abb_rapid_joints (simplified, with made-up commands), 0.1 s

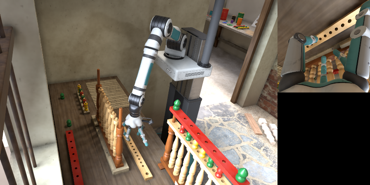R joints -39 56 97 -3 26 38, 484 343 98, 4 0 -100, 100 7 4, 62, tips 0 -39 146, 111 -36 131, 23 32 147, -23 32 146, -113 -37 129. Torso joints 866. Base. Camera 890 1251 1004, -36 -77 -52, -92 38 7
MoveAbsJ [-39.4,56.1,96.6,-2.7,25.6,37.9], v10, fine, tool0;
g_MoveTo 62.3;
Set_thumb [0.0,-39.3,146.5];
Set_index [111.1,-36.2,130.8];
Set_middle [22.8,31.6,146.8];
Set_ring [-23.1,31.7,146.4];
Set_little [-112.8,-36.7,128.9];
Set_torso [866.1];
Set_base [0.0,0.0,0.0];

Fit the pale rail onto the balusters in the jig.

MoveAbsJ [-39.6,60.0,92.0,-1.3,27.7,40.0], v200, fine, tool0;
g_MoveTo 62.4;
Set_thumb [0.0,-38.7,146.5];
Set_index [112.9,-36.9,128.9];
Set_middle [22.9,31.7,146.8];
Set_ring [-23.0,31.4,146.4];
Set_little [-112.8,-36.7,128.8];
